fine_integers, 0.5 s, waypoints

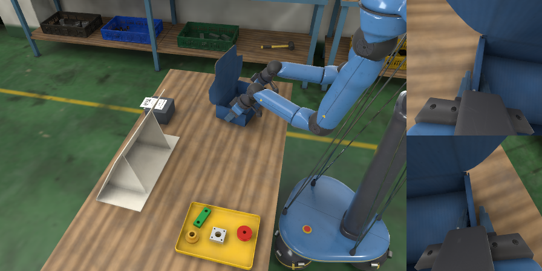R 582 -124 27, 55 -10 -83, 2 -99 13, 25. L 578 117 25, 54 4 -84, 0 -100 -4, 18. Base. Camera 28 1171 1027, 40 -61 -69, -85 -52 -4
58169,-12394,2746,28915,863,8702,2455,57758,11658,2535,-29738,123,-8676,1777,0,0,0

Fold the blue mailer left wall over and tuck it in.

58272,-12320,2623,29409,597,9053,2955,57899,11778,2011,-29392,99,-8952,2983,-6,0,3
